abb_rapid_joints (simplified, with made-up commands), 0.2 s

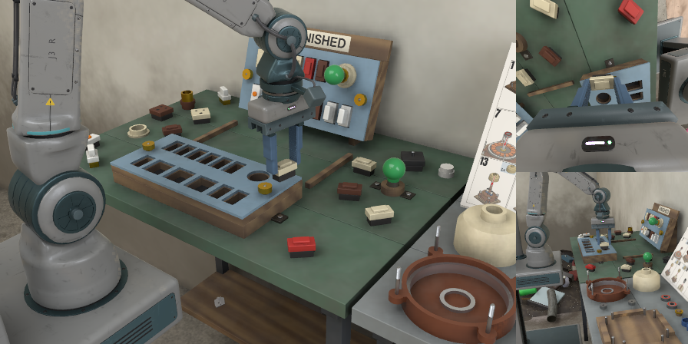R joints 9 5 -21 121 2 54 71, 390 -179 104, 0 -1 -100, -98 19 0, 43. Torso joints 398. Camera -325 -735 565, 67 58 -47, 64 -77 -4
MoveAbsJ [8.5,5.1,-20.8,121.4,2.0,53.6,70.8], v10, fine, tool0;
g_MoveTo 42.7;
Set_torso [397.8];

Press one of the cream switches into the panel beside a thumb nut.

MoveAbsJ [2.9,1.1,-16.4,124.0,0.6,55.0,78.9], v400, fine, tool0;
g_MoveTo 31.1;
